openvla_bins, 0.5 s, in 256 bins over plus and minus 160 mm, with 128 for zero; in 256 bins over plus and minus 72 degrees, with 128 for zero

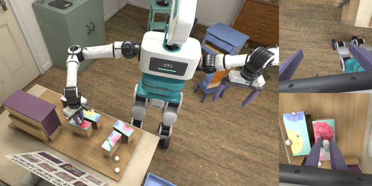R -357 169 1095, -9 65 75, -57 58 -57, 23. L 421 39 861, -9 65 75, -98 -18 4, 128. Base. Camera 1106, 8 -65 -75

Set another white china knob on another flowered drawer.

128 128 128 125 156 160 76 128 128 128 128 128 128 255 128 128 128
